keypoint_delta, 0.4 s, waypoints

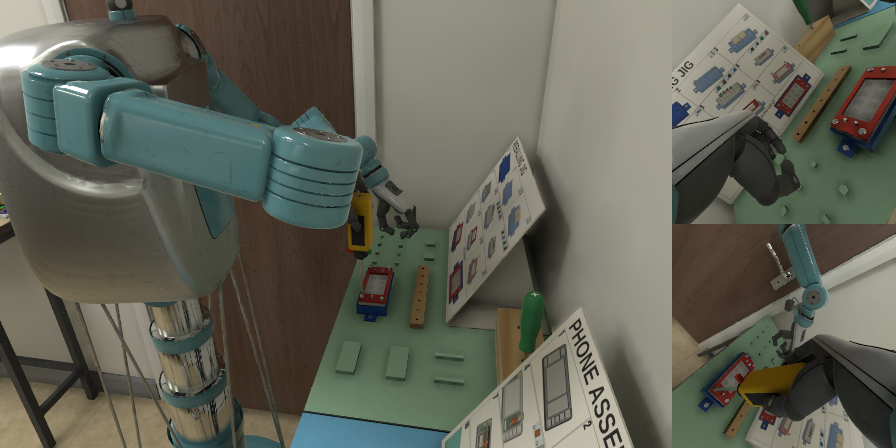R 22 406 834, 32 94 -10, 24 2 97, 36, tips 17 20 124, 20 71 125, 3 71 125. L 116 554 1023, 0 100 -1, -86 1 51, 5, tips 17 -32 107, 18 -61 107, 7 -44 74. Base. Camera 624, -3 45 89, 100 6 0

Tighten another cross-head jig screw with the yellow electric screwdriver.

R500507500503500514496500485t501531490i500480494m501489497 L500500500496500502504500497t500500500i500500500m500500500
